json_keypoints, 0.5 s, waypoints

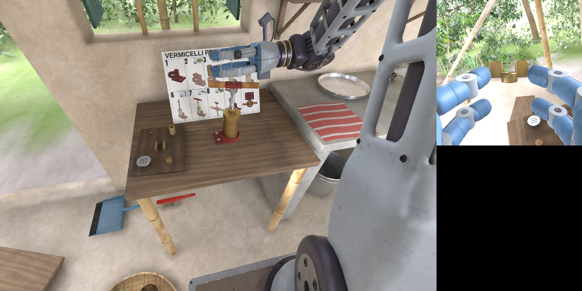R 773 76 369, 8 99 -8, 96 -10 -27, 34, tips 19 -25 147, 18 26 147, -18 30 147, -18 -27 147. Camera 309 173 568, 68 -15 -72, -21 -98 0
{"arm": {"points": [763.1, -43.2, 379.2, 747.0, 78.7, 376.7, 799.0, 73.2, 361.9], "thumb": [18.5, -24.7, 146.5], "index": [18.4, 25.6, 146.7], "middle": [-18.4, 30.3, 146.9], "ring": [-18.4, -27.0, 146.9]}}

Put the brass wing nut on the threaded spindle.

{"arm": {"points": [779.0, -98.1, 277.5, 789.8, 20.3, 303.0, 827.7, 10.3, 303.3], "thumb": [18.5, -20.9, 145.4], "index": [18.4, 19.7, 145.0], "middle": [-18.4, 29.7, 147.1], "ring": [-18.4, -26.6, 147.1]}}
